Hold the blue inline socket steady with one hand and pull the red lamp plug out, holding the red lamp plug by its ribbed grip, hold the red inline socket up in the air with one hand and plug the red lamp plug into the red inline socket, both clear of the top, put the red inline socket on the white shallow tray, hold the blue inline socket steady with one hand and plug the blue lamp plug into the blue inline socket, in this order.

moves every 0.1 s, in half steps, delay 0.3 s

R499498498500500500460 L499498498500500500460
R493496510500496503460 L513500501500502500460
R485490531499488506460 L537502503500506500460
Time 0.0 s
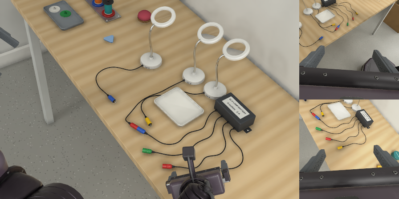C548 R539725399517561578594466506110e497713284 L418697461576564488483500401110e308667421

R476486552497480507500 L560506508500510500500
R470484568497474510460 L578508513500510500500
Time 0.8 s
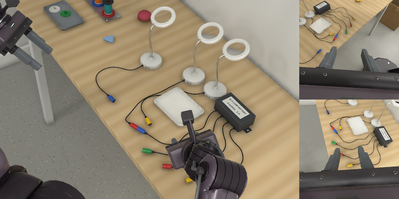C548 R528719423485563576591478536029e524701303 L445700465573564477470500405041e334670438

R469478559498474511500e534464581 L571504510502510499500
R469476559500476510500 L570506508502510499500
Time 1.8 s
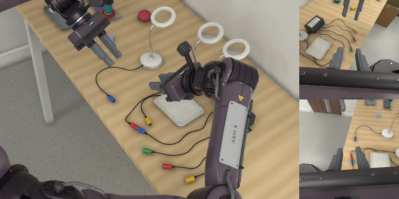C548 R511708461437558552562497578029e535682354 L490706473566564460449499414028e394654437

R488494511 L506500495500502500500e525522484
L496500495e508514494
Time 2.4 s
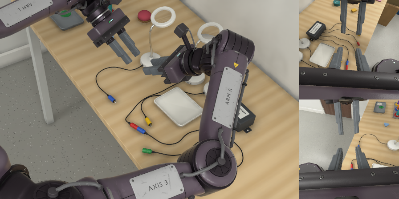C548 R508706467431556545555500584029e532674365 L498705474564564458445500416028e407657429

hold
R495498496
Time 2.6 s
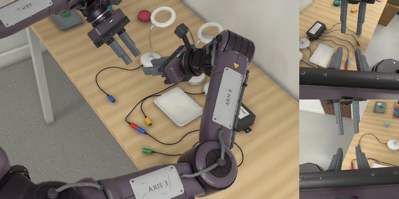C548 R508706467431556545555500584029e532674365 L498706474564564458445500416028e407657429

R492496496
R492496496
hold
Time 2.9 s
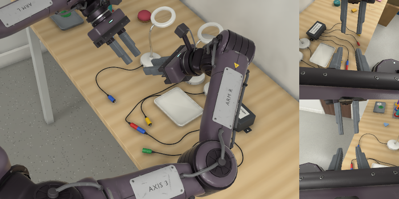C548 R508706467431556545555500584029e532674365 L498706474564564458445500416028e407657429

hold
hold
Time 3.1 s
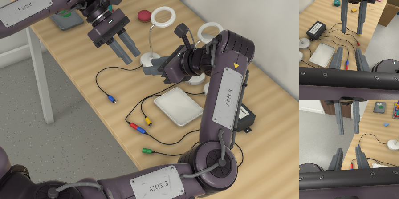C548 R507705467431556545555500584029e532674365 L498706474564564458445500416028e407657430

R495504496 L493504493
R495514496e496510508 L493512493e503522498
R498524497e496522508 L493522493e503534498
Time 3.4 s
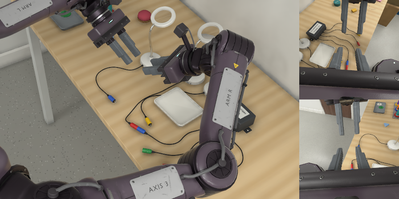C548 R507705467431556545555500584029e533674365 L498706474564564458445500416028e407657430

R498530497e495532511 L493532493e503542498
R496536498e494536509 L494538495e502546499
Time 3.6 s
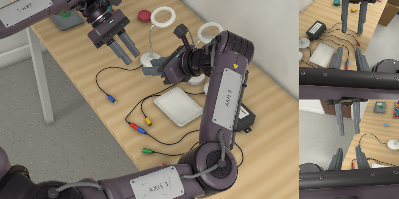C548 R507707467431556545555500584029e533675364 L497707474564564458445500416028e407658430

R493548497e494540509 L494546492e502552499
R495552496e496544508 L493552493e502554499
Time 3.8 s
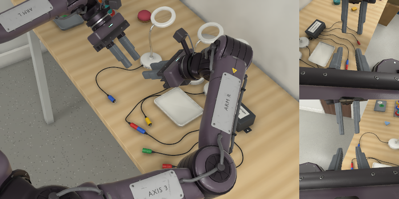C548 R508711467431556545555500584029e533679364 L497711474564564458445500416028e407662429

R496544498e496540508 L493546493e502552499
R496540498e495540511 L493540493e503550498
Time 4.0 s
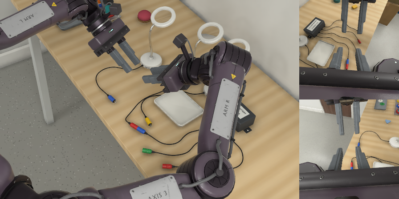C548 R507716467431556545555500584029e533684364 L497716474564564458445500416028e407667430

R495540496e495540511 L493538493e503550498
R495542496e494540509 L494540492e503550498
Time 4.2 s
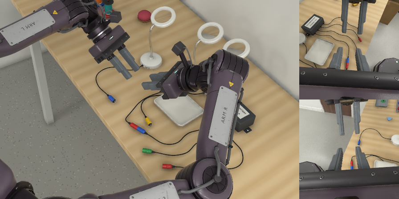C548 R507722467431556545555500584029e533689364 L497722474564564458445500416028e407672430

R498540497e494538509 L495540494e502548499
R498538497e494536509 L494538495e502546499
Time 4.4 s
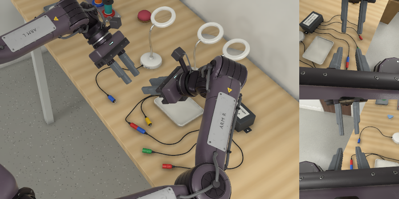C548 R507727467431556545555500584029e533694364 L497727474564564458445500416028e407677429

R496536498e496534508 L491536494e502544499
R496534498e497534510 L493534493e502544499
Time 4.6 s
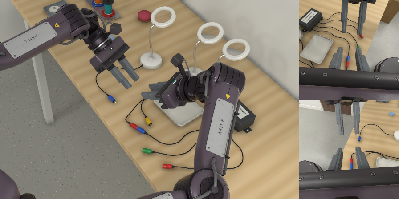C548 R507731467431556545555500584029e533699364 L498732474564564458445500416028e407682430

R496536498e497538510 L494536495e503548498
R496542498e494542509 L494542495e503552498
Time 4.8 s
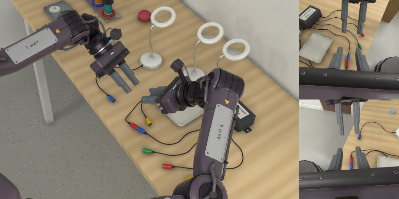C548 R507736467431556545555500584029e533703364 L497736474564564458445500416028e407686430

R496544498e494542509 L495544494e503550498
R496538498e496538508 L495538494e502546499
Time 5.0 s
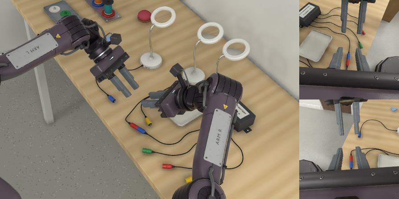C548 R507740467431556545555500584029e533707364 L497740474564564458445500416028e407691430

R495538496e496538508 L493536493e502546499
R496536495e496538508 L493536493e502546499
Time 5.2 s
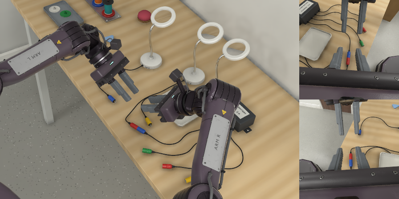C548 R507745467431556545555500584029e532712364 L497745474564564458445500416028e407696430

R498538497e496538508 L494538495e503548498
R497538500e496538508 L494538495e503548498
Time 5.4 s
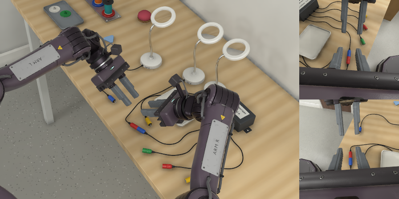C548 R507749467431556545555500584029e533717364 L497750474564564458445500416028e407700430

R496540498e496540508 L494540495e502548499
R496538498e496540508 L495538494e502548499
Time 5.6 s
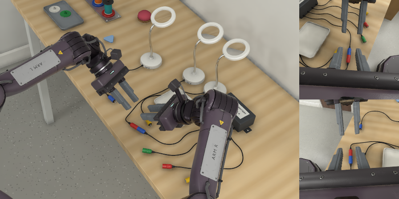C548 R507754467431556545555500584029e533721364 L497754474564564458445500416028e407705430

R496534498e496538508 L494534495e502546499
R496526498e497532510 L494524495e503540498
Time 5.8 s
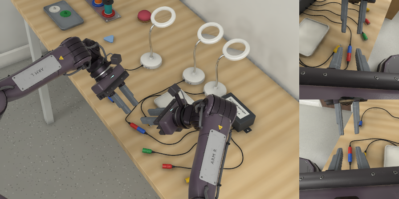C548 R507760467431556545555500584029e533726364 L497760474564564458445500416028e407709430

R496514498e496518508 L494514495e503526498
Le502512499
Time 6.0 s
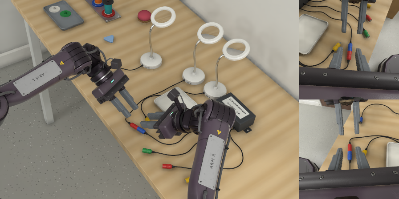C548 R507763467431556545555500584029e533731364 L497763474564564458445500416028e407714430

hold
hold
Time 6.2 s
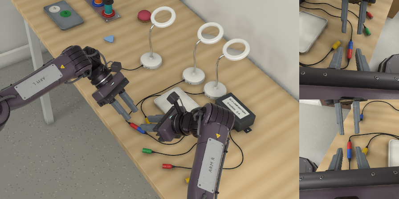C548 R507765467431556545555500584029e533733365 L497765474564564458445500416028e407716429

R498502497
hold
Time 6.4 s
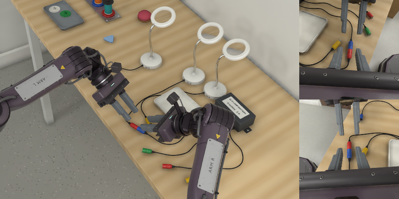C548 R507764467431556545555500584029e533733365 L497765474564564458445500416028e407716430

R496500498 L495502494
R491510501 L496514491e497510502
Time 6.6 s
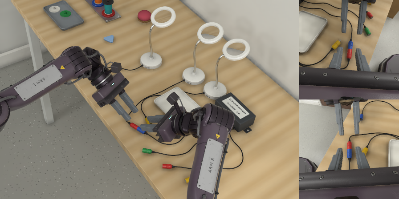C548 R507765467431556545555500584029e533733365 L497765474564564458445500416028e407716430

R488526504e496500505 L498528487e489512508
R485538506e498500504 L499536486e485514511
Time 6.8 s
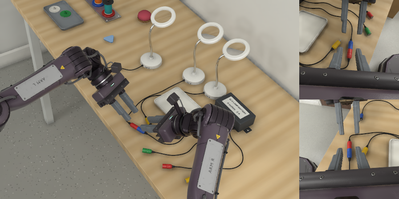C548 R507765467431556545555500584029e533733364 L497765474564564458445500416028e407716430

R485538506500500500500e496502505 L502536486e490518507
R487528502e497500507 L501528487e500518500
